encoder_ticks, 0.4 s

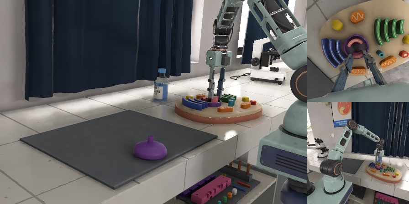R joints 0 38 -43 93 28 61 -36, 485 -261 97, 0 0 -100, -26 -96 0, 37. Torso joints 437. Base. Camera -204 952 400, 63 -73 -25, -75 -66 5
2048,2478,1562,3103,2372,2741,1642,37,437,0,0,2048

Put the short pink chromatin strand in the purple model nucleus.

2051,2483,1567,3108,2376,2731,1639,27,437,0,0,2048
